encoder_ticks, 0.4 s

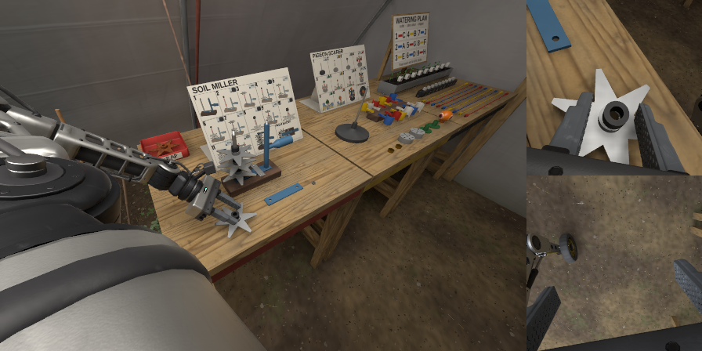R joints 105 15 72 110 71 98 52, 160 -553 1091, 0 0 -100, 0 -100 0, 110. L joints 64 102 -113 114 -17 25 -115, 297 346 840, 46 -61 -64, -80 -61 0, 42. Torso joints 420. Base. Head 42 43. Camera 101 56 1299, 54 50 -68, 68 -74 0
3247,2218,2869,3294,2859,3158,2639,110,2779,3205,761,3343,1851,2335,744,42,420,0,0,2048,2532,2535

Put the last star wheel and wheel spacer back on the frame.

3247,2218,2869,3294,2859,3158,2639,110,2794,3188,729,3326,1887,2331,702,0,420,0,0,2048,2531,2535
